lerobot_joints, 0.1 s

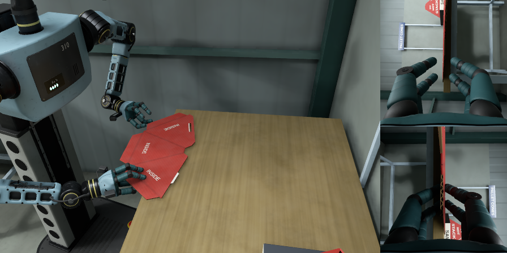R joints -26 26 -30 106 -12 21 18, 366 -33 0, 73 68 0, 0 1 100, 0, tips 19 -6 130, 19 7 130, -19 7 131, -19 -5 130. L joints -34 68 -62 109 -116 -81 144, 217 257 0, 96 -28 1, 1 -1 -100, 24, tips 19 20 131, 19 -20 131, -19 -20 131, -19 19 131. Torso joints 680. Base. Camera 863 -663 761, -35 72 -59, 91 41 -5
{"right_j1.pos": -26.1, "right_j2.pos": 26.3, "right_j3.pos": -30.3, "right_j4.pos": 105.7, "right_j5.pos": -12.4, "right_j6.pos": 20.9, "right_j7.pos": 18.4, "right_grip.pos": 0, "right_thumb_x.pos": 18.6, "right_thumb_y.pos": -5.9, "right_thumb_z.pos": 129.7, "right_index_x.pos": 18.6, "right_index_y.pos": 6.7, "right_index_z.pos": 130.3, "right_middle_x.pos": -18.6, "right_middle_y.pos": 7.1, "right_middle_z.pos": 130.7, "right_ring_x.pos": -18.6, "right_ring_y.pos": -5.5, "right_ring_z.pos": 129.9, "left_j1.pos": -33.7, "left_j2.pos": 68.0, "left_j3.pos": -62.3, "left_j4.pos": 108.5, "left_j5.pos": -115.9, "left_j6.pos": -80.7, "left_j7.pos": 143.9, "left_grip.pos": 22, "left_thumb_x.pos": 18.6, "left_thumb_y.pos": 20.4, "left_thumb_z.pos": 131.1, "left_index_x.pos": 18.6, "left_index_y.pos": -20.2, "left_index_z.pos": 130.8, "left_middle_x.pos": -18.6, "left_middle_y.pos": -19.5, "left_middle_z.pos": 131.1, "left_ring_x.pos": -18.6, "left_ring_y.pos": 19.5, "left_ring_z.pos": 130.9, "t1.pos": 680.1, "forward.pos": 0.0, "left.pos": 0.0, "turn_left.pos": 0.0}

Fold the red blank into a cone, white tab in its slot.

{"right_j1.pos": -26.1, "right_j2.pos": 26.3, "right_j3.pos": -30.3, "right_j4.pos": 105.6, "right_j5.pos": -12.4, "right_j6.pos": 20.9, "right_j7.pos": 18.4, "right_grip.pos": 0, "right_thumb_x.pos": 18.6, "right_thumb_y.pos": 14.0, "right_thumb_z.pos": 117.6, "right_index_x.pos": 18.6, "right_index_y.pos": -23.5, "right_index_z.pos": 108.9, "right_middle_x.pos": -18.6, "right_middle_y.pos": -23.6, "right_middle_z.pos": 108.7, "right_ring_x.pos": -18.6, "right_ring_y.pos": 23.6, "right_ring_z.pos": 109.7, "left_j1.pos": -30.8, "left_j2.pos": 67.4, "left_j3.pos": -60.5, "left_j4.pos": 110.1, "left_j5.pos": -113.1, "left_j6.pos": -75.5, "left_j7.pos": 142.4, "left_grip.pos": 22, "left_thumb_x.pos": 18.6, "left_thumb_y.pos": 20.5, "left_thumb_z.pos": 131.1, "left_index_x.pos": 18.6, "left_index_y.pos": -20.6, "left_index_z.pos": 131.1, "left_middle_x.pos": -18.6, "left_middle_y.pos": -19.9, "left_middle_z.pos": 131.2, "left_ring_x.pos": -18.6, "left_ring_y.pos": 19.8, "left_ring_z.pos": 131.0, "t1.pos": 680.1, "forward.pos": -0.1, "left.pos": -0.1, "turn_left.pos": 0.0}
